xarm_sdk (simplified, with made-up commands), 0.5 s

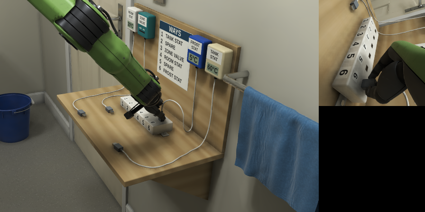R 305 -596 55, 36 -49 -79, 86 49 9, 3, tips 12 35 123, 15 61 125, 7 45 63, -10 43 56. Camera -805 -681 621, 90 7 -43, 11 -99 6
arm.set_servo_cartesian([304.5, -595.6, 55.0, 173.4, 37.0, 115.8])
arm.set_gripper_position(31)
arm.move_thumb(11.8, 34.5, 123.0)
arm.move_index(15.3, 61.2, 125.2)
arm.move_middle(6.6, 44.8, 62.8)
arm.move_ring(-10.2, 43.1, 55.7)

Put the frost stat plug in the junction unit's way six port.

arm.set_servo_cartesian([304.4, -595.0, 56.7, 173.6, 37.0, 116.0])
arm.set_gripper_position(0)
arm.move_thumb(13.0, 41.0, 121.5)
arm.move_index(16.4, 54.0, 123.3)
arm.move_middle(6.5, 44.9, 63.2)
arm.move_ring(-10.2, 43.1, 56.1)
